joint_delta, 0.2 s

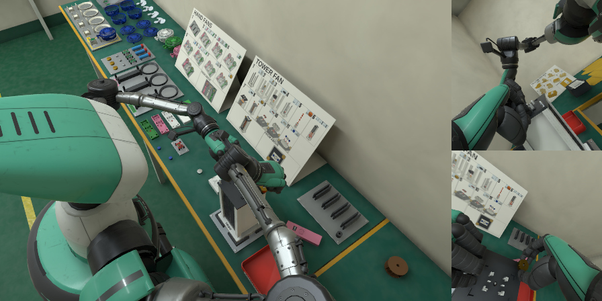R joints 134 44 -113 131 74 -78 98, 428 -93 252, 0 2 -100, 99 -17 -1, 16, tips 15 28 124, 24 60 126, 6 59 125, -10 41 57, -22 41 52. L joints 62 61 -66 121 147 -36 -77, 378 -1 239, 0 -71 -71, 2 71 -71, 0, tips 21 -44 80, 17 -50 125, 6 -43 75, -10 -40 66, -22 -39 60. Torso joints 247. Base. Camera 117 -419 985, 31 53 -79, 83 -55 -4

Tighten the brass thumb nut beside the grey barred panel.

R497403506445566377711485t502514496i498492497m499495498r499501499l500501499 L500495495496494503500500t500500500i499499499m500500501r500500501l500500500 B500500500
